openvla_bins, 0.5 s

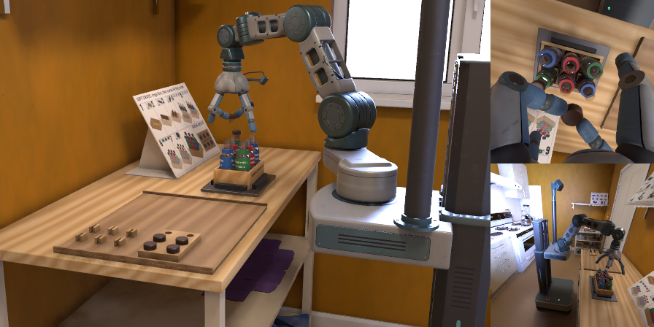R -43 -125 1837, -2 97 24, -74 15 -66, 24, tips 0 -21 126, 97 0 156, 0 21 127, -97 0 156. Base. Camera 1331, 1 -97 -25

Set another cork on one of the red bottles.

130 150 143 127 126 127 15 128 128 128 128 128 128 128 128 128 128 128 128 128 128 128
